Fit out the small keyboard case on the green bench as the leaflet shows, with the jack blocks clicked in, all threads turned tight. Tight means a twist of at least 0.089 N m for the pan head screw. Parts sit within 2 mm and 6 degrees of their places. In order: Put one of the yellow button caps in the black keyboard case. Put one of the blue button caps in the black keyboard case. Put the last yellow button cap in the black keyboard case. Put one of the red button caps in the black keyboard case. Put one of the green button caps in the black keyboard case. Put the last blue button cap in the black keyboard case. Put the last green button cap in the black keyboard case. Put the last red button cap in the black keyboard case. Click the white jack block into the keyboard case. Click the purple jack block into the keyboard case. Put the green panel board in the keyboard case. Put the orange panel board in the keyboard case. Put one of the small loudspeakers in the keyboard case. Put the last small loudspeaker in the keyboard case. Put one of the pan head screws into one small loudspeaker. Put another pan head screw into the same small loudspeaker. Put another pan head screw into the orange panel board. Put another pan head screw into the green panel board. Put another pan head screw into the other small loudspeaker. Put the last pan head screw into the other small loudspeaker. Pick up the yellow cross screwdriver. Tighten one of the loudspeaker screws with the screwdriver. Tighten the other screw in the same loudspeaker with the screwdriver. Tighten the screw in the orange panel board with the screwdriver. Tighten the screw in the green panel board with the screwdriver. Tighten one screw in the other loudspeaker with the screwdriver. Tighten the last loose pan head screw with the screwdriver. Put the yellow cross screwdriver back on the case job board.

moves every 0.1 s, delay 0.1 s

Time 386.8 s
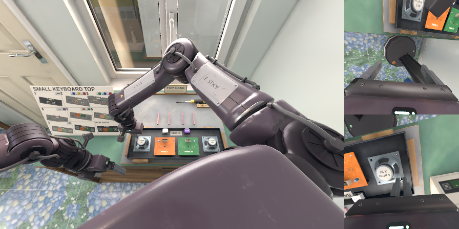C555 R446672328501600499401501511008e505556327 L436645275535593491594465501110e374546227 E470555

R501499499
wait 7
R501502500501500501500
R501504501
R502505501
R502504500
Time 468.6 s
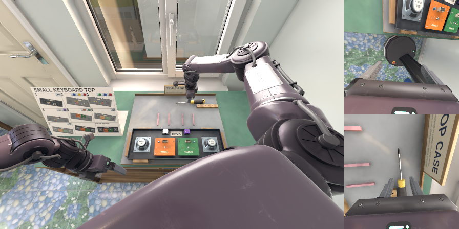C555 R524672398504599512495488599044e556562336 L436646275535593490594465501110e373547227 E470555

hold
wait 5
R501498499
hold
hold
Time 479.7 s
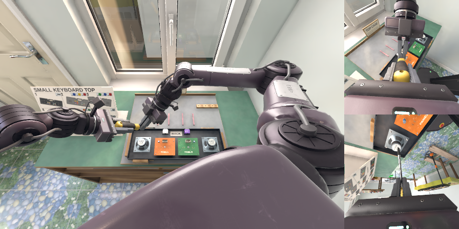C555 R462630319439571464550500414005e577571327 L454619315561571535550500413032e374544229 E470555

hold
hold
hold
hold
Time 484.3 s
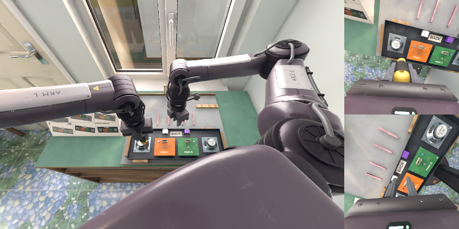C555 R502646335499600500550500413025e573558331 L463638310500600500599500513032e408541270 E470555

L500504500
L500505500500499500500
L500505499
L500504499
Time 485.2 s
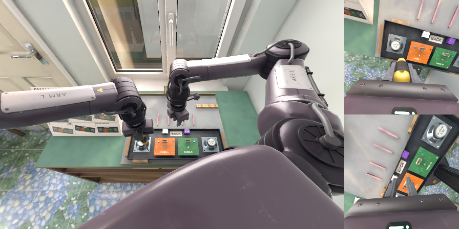C555 R502646335499600500550500413025e572558331 L464641311499600500599501514032e408542271 E470555

L499503499499544500500
L500503498500551500500e507487501
L500503498500552500500
L500503498500552500500e510485501
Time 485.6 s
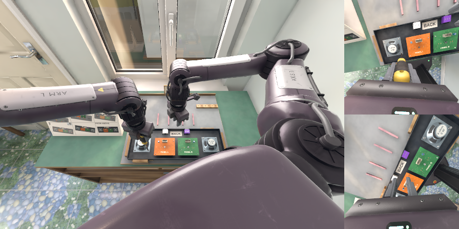C555 R502646335499600500550500413025e572558331 L464641311500600500589500454032e411537271 E470555

L499503498500552500500
L499503498500553500500
L499503497501553500500e512486501
L499503497501552500500
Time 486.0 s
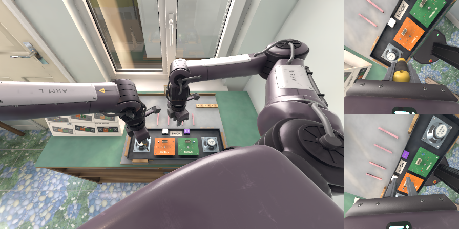C555 R502646335499600500550500413025e572557331 L464641311500600499530499405032e415530271 E470555

L499503498501552501500
L499503499500552501500e516487501
L499503499500552500500
L499503498501552500500
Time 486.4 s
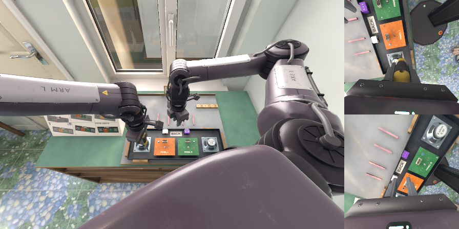C555 R502646335499600500550500413025e572558331 L464641311500600499454499411032e420523271 E470555

L499503498501553500500e508495500
L499503499501553500500e501502501
L498503499501549500500
L499503499501530500500
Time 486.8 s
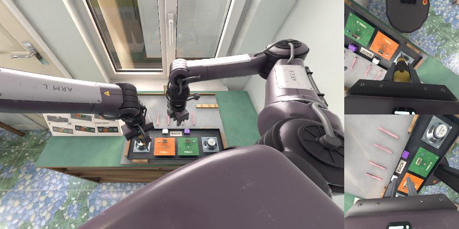C555 R502646335499600500550500413025e572557331 L463641310500600499405499469032e423521270 E470555

L499503499501511500500
hold
hold
L499502498501524500500e496505502
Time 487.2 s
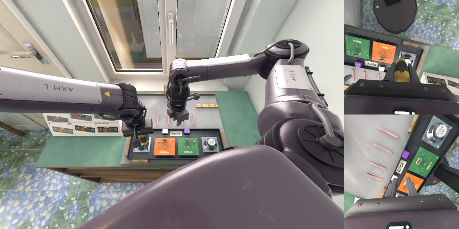C555 R502646335499600500550500413025e572558331 L463641310500600499401500487032e423520270 E470555

L499502498501548500500e495506502
L498502498500557500500e498503501
L498502499500558500500e501501501
L499502499500558500500e501502501
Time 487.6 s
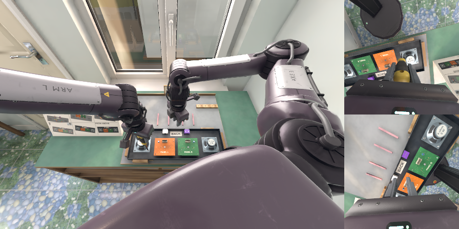C555 R502646335499600500550500413025e572558331 L463641310500600500415500552032e422521270 E470555

L499502499500557500500e499505502
L499502499500557500500e499504502
L499502499500558500500e502501501
L500501500500558500500e502501501
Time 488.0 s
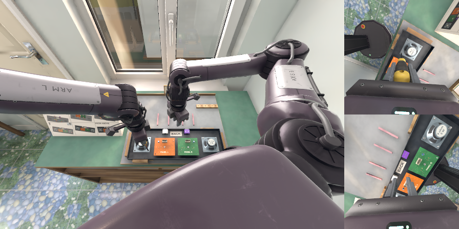C555 R502646335499600500550500413025e572558331 L463641310500600500484500599032e422521270 E470555

L500501499500558500500e499504502
L500501499500558500500
L500501499500553500500
L500497499500533500500
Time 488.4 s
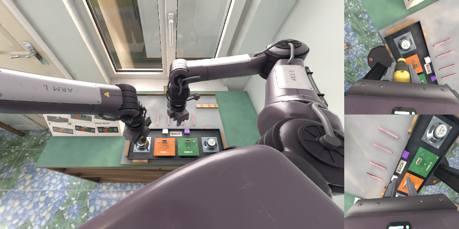C555 R502646335499600500550500413025e573558331 L463641311500600500565500576032e425519270 E470555

L500494499500508500500
L499494498500480500500
L499497498500457500500
L499499498500448500500
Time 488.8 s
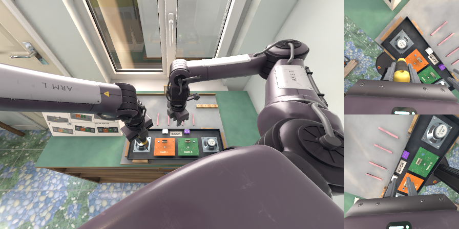C555 R502646335499600500550500413025e572558331 L463640310500600500562500578032e422520269 E470555

L499499498500447500500
L499499498500446500500
L500500498500446500500
L500500497500447500500
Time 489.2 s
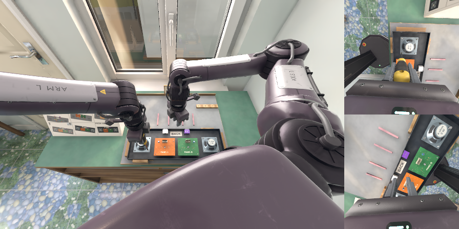C555 R502646335499600500550500413025e573558331 L463640310500600499485501599032e416527270 E470555

L500499497501447500500
L500499497501446500500
L501499498500446500500
L501499498500446500500e497513502
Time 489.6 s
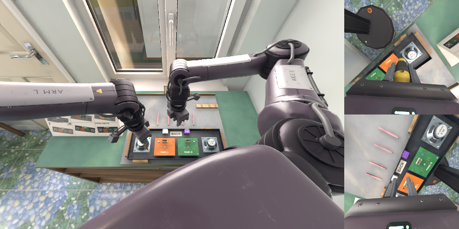C555 R502646335499600500550500413025e573558331 L463640310500600500418500557032e410535270 E470555

L501500498500447500500
L501499499500447500500e497511501
L500499499500446500500
L500499499500446500500
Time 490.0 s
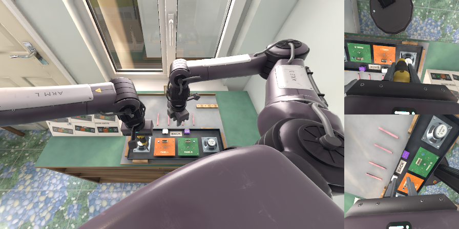C555 R502646335499600500550500413025e573557331 L464639310500600500402500479032e408539270 E470555

L500500498500446500500e499507501
L501500499500447501500e502502502
L501499499500447500500e504500502
L501499499500446500500e502500501
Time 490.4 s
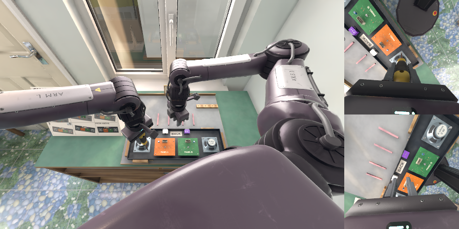C555 R502646335499600500550500413025e573558331 L464640310500600500448500415032e408542271 E470555

L500499500500446500500e502500501
L500499499500446500500e501502501
L499499499501446500500e502501501
L499499500501447500500e502501501
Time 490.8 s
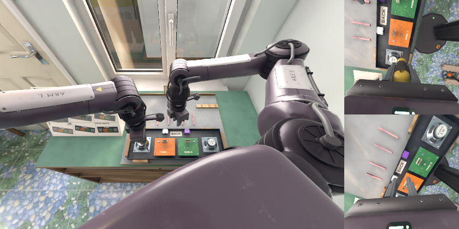C555 R502646335499600500550500413025e573558331 L464640310500600500527500404032e408542271 E470555

L499500500500450500500
L500503499500469500500e497516501
L500506498500493500500
L500504498500521500500
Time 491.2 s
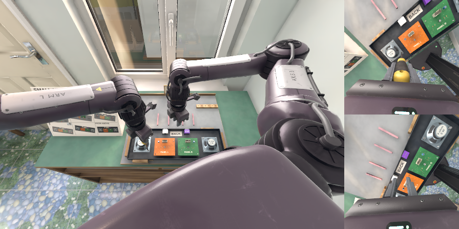C555 R502646335499600500550500413025e573557331 L464641310500600500575500434032e407546271 E470555

L500501497500543500500
L500501497500553500500e506485501
L500501497500554500500
L500501498500554500500
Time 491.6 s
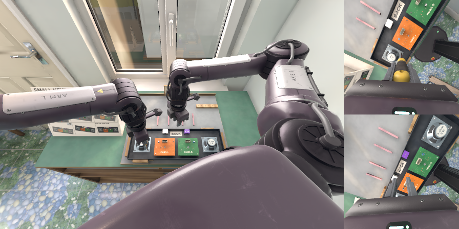C555 R502646335499600500550500413025e573558331 L464641310500600500522500402032e409540271 E470555

L499501498500554500500e509485501
L499501497500554500500
L499501497500554500500
L499501498500554500500e511484500
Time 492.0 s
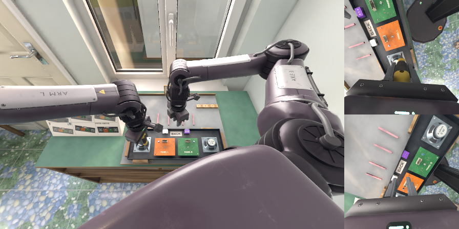C555 R502646335499600500550500413025e572558331 L464641310500600500444500417032e412534271 E470555

L499501498500554500500
L499501498500554500500
L499501498500554500500
L499501498500554500500e515485500
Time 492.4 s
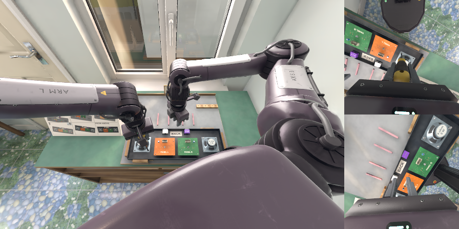C555 R502646335499600500550500413025e572557331 L463641310500600500401500485032e417526271 E470555

L499501498500554500500
L499501498500554500500e512490500
L499501499500554500500e506497501
L499501499500554500500e502501501
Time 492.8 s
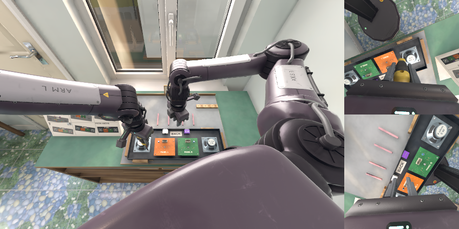C555 R502646335499600500550500413025e572558331 L463641310500600500421500562032e422521270 E470555

L499501499500554500500e501502501
L499501499500554500500e501502501
L500501500500553500500e501503502
L500501500500553500500e500504502
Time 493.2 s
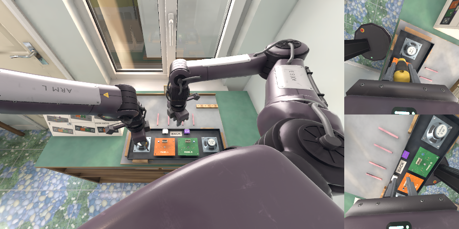C555 R502646335499600500550500413025e572557331 L463641310500600500492500600032e422521270 E470555

L500501499500554500500e503502502
L500501499500554500500e503501502
L500501499500550500500
L500501499500531500500
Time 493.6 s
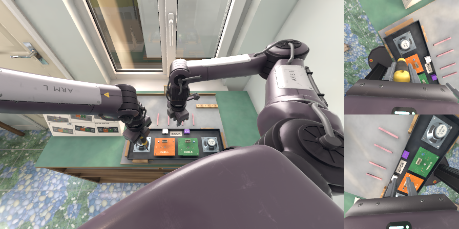C555 R502646335499600500550500413025e572558331 L463642310500600500559500581032e423521270 E470555

hold
hold
L500501499500500500500
hold
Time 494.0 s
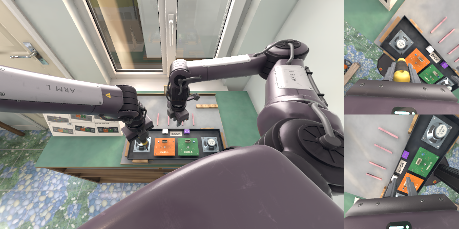C555 R502646335499600500550500413025e572558331 L463642311500600500579500561032e425520270 E470555

L499500498
L499497498
L500494498500495500500
L500494499500477500500
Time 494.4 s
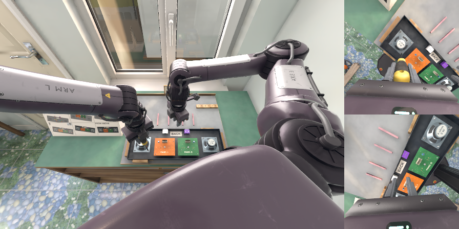C555 R502646335499600500550500413025e572558331 L463641310500600500579500562032e424519269 E470555

L499497498500457500500
L498499498500448500500
L499499498500447500500
L500499498500446500500
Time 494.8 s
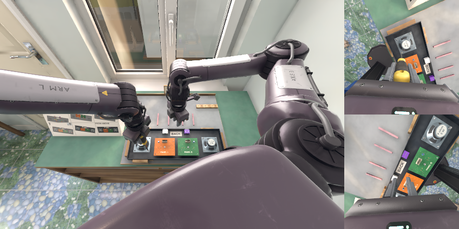C555 R502646335499600500550500413025e572558331 L463640310500600500526500596032e418525270 E470555

L500499497500446500500
L500499498501446500500
L500500498501447500500
L500500498500447500500
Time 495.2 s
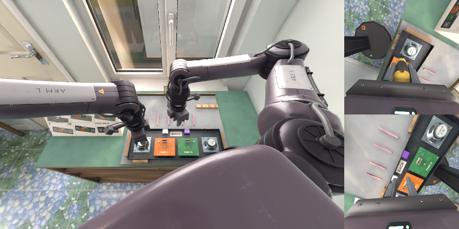C555 R502646335499600500550500413025e573558331 L463640310500600500447500585032e412532270 E470555

L501499498500446500500
L501499498500446500500e495514501
L501499498500446500500
L501499498500446500500
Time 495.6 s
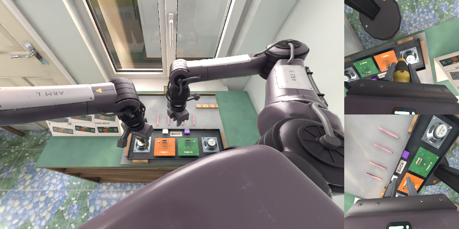C555 R502646335499600500550500413025e573558331 L464640310500600500402500520032e409539270 E470555

L500499498501447500500
L500500499501447501500e500505501
L501500499500446500500e504499502
L502499499500446500500e502498501
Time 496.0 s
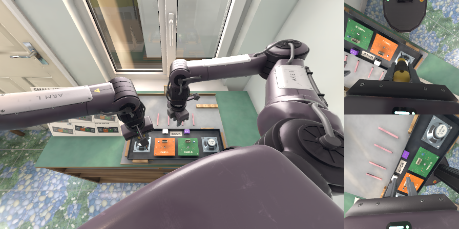C555 R502646335499600500550500413025e573557331 L464640310500600500418500442032e408542271 E470555

L501499499500446500500e501502501
L500499499500447500500e502499501
L500499500500446500500e501501501
L500499500500446500500e502499501
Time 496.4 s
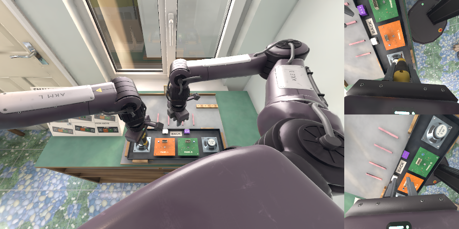C555 R502646335499600500550500413025e573557331 L464640310500600500486500401032e408542271 E470555

L499499499500446500500e499503500
L499499499500447500500e500499500
L499500499500450500500e502500501
L500503499500469500500
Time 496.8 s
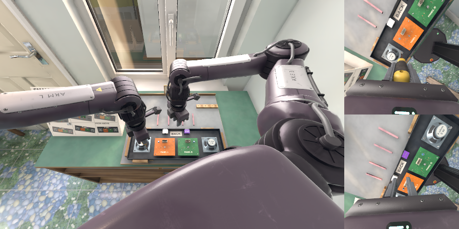C555 R502646335499600500550500413025e573558331 L464640310500600500562500422032e409542271 E470555

L500506499500493500500
L500504498501523500500
L500502497500547500500
L500502497500557500500e508485501
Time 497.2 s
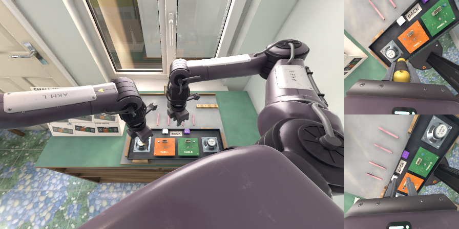C555 R502646335499600500550500413025e573558331 L464641310500600500557500418032e409541271 E470555

L500501497500558500500
L500501497500559500500
L499501498500559500500
L499501497500558500500
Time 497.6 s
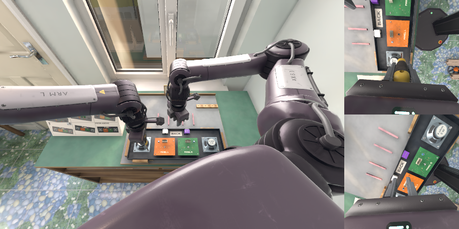C555 R502646335499600500550500413025e573557331 L464641310500600500472500404032e412534271 E470555

L499501497500558500500
L499501498500559500500
L499501498500559500500
L499501498500558500500e516483500
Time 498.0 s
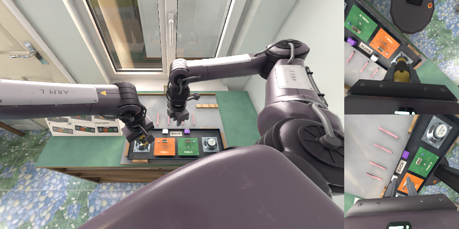C555 R502646335499600500550500413025e573557331 L464641310500600500408500460032e417527271 E470555

L499501498500558500500
L499501498500558500500
L499501499500554500500e508494500
L499501499500534500500
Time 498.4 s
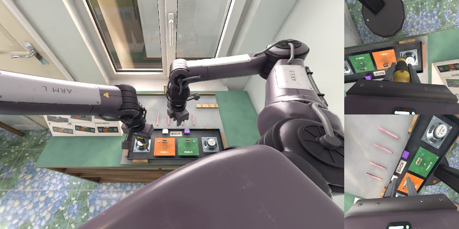C555 R502646335499600500550500413025e572558331 L463642310500600500411500545032e422521270 E470555

L499501498500512500500
hold
hold
L500501499500515500500e499504502
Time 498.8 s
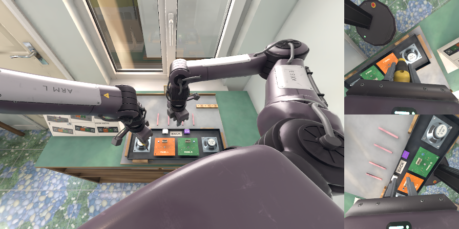C555 R502646335499600500550500413025e572558331 L463642310500600500422500562032e423521270 E470555

L500501499500528500500e499504502
L499501499500520500500
L499501499500507500500
hold
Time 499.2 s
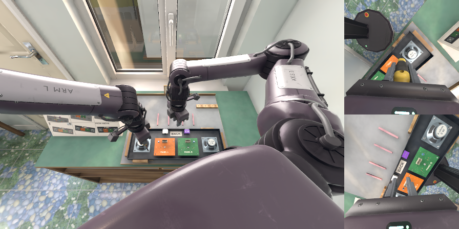C555 R502646335499600500550500413025e572558331 L463642310500600500442500581032e422521270 E470555

hold
L500501499500515500500e499505502
L500501499500528500500e499505502
L499501499500520500500
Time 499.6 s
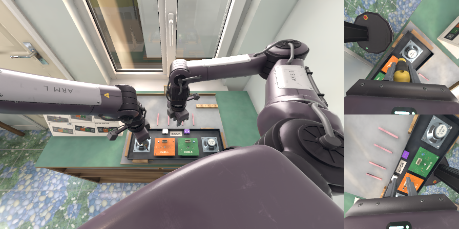C555 R502646335499600500550500413025e572558331 L463642310500600500455500590032e422522270 E470555

hold
hold
L500501498500515500500e500502501
L500501499500528500500e500502501
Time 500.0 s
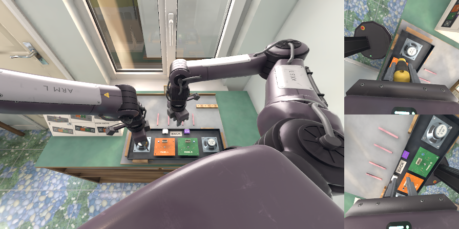C555 R502646335499600500550500413025e572558331 L463642310500600500469500595032e422521270 E470555

L500501499500521500500
hold
hold
L499501499500515500500e498503501
